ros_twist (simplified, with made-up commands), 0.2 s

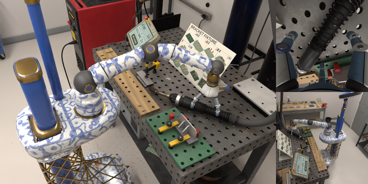R 636 -239 71, 0 0 -100, -80 -60 0, 140, tips 0 -78 147, 68 39 147, -67 39 147. Base. Camera -161 -922 1031, 36 66 -66, 88 -47 0

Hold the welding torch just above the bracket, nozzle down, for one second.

twist: {linear: {x: 0.003, y: -0.006, z: -0.062}, angular: {x: 0.00, y: 0.00, z: -0.22}}
gripper: {position: 0.130}
thumb: {thumb_x: 0.000, thumb_y: 0.027, thumb_z: 0.000}
index: {index_x: -0.020, index_y: -0.009, index_z: 0.000}
middle: {middle_x: 0.020, middle_y: -0.010, middle_z: 0.000}
cmd_vel: {linear: {x: 0.000, y: 0.000}, angular: {z: 0.00}}
